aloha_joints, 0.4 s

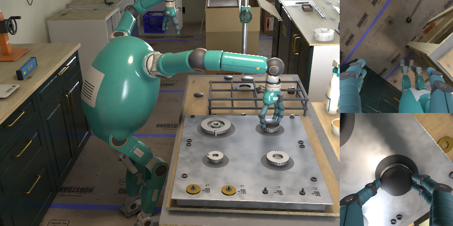R joints 86 122 -88 52 123 -86 -56, 244 -788 95, -1 0 -100, 100 10 -1, 64, tips 0 -41 146, 12 40 147, -12 39 147. L joints 121 78 -54 104 -66 115 -29, 446 242 231, 0 1 -100, 0 -100 -1, 126, tips 0 75 145, 12 -74 147, -12 -74 147. Torso joints 386. Base. Camera -833 -1760 868, 47 76 -45, 84 -55 -5
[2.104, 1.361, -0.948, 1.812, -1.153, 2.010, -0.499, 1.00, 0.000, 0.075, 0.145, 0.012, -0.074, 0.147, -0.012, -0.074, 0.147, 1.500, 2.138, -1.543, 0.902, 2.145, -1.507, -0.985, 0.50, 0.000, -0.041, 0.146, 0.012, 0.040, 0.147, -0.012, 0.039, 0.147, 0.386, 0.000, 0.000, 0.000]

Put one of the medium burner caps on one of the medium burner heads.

[2.104, 1.362, -0.947, 1.813, -1.153, 2.010, -0.499, 1.00, 0.000, 0.075, 0.145, 0.012, -0.074, 0.147, -0.012, -0.074, 0.147, 1.493, 2.172, -1.443, 0.971, 2.088, -1.556, -0.919, 0.60, 0.000, -0.047, 0.146, 0.012, 0.046, 0.147, -0.012, 0.046, 0.147, 0.386, 0.000, 0.000, 0.000]
